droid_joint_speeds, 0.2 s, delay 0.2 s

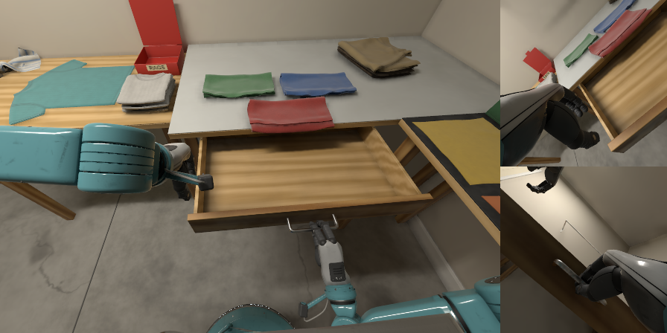R joints 27 45 -102 104 -90 -100 121, 357 -198 758, 91 0 -40, 40 0 91, 0, tips 14 45 123, 21 53 126, 4 51 124. L joints 95 37 -89 138 51 -97 97, 420 107 923, -3 0 -100, -100 0 3, 44, tips 15 -17 124, 21 -76 125, 4 -77 125. Torso joints 242. Base. Head -5 52. Camera 170 -7 1288, 61 -5 -79, -9 -100 0

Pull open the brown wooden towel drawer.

[-0.04, -0.01, -0.01, -0.01, -0.04, -0.04, -0.01, 1.00, 0.000, 0.000, 0.000, 0.000, 0.000, 0.000, 0.000, 0.000, 0.000, 0.00, 0.00, 0.00, 0.00, 0.00, 0.00, 0.00, 0.54, 0.000, 0.000, 0.000, 0.000, 0.000, 0.000, 0.000, 0.000, 0.000, 0.000, 0.000, 0.000, 0.00, 0.00, 0.00]
